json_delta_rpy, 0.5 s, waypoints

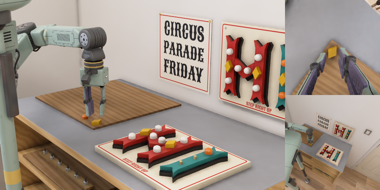R 459 -202 61, 0 0 -100, -17 99 0, 30. Base. Camera -750 -963 556, 86 42 -30, 43 -90 -1

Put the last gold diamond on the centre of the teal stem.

{"arm": {"position": {"x": -0.1, "y": -1.1, "z": -30.1}, "rotation": {"roll": 0.0, "pitch": -0.1, "yaw": -0.5}, "grip": 0.29}, "base": {"forward": -0.1, "left": 0.0, "turn_left": 0.0}}
